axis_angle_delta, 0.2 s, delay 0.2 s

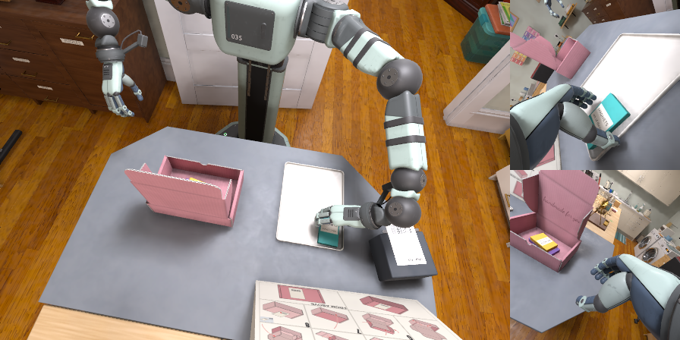R 439 -231 175, -1 34 -94, 100 1 -1, 45, tips 13 11 104, 17 68 105, 3 68 105, -11 69 102. L 548 382 38, -1 -1 -100, -8 100 0, 74, tips 13 4 104, 17 -83 105, 4 -82 105, -10 -83 102. Base. Camera 844 199 765, -46 -9 -88, -28 96 5

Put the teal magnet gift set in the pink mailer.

right position: 0.0 -0.1 0.0; rotation: 0.60 0.80 -0.08 0.1; gripper: 4.4; thumb: 0.0 0.0 0.0; index: 0.0 0.0 0.0; middle: 0.0 0.0 0.0; ring: 0.0 0.0 0.0
left position: 0.1 -0.3 -1.1; rotation: 0.30 -0.94 -0.14 0.1; gripper: 7.4; thumb: 0.0 0.0 0.0; index: 0.0 0.0 0.0; middle: 0.0 0.0 0.0; ring: 0.0 0.0 0.0
base: 0.0 0.0 0.0
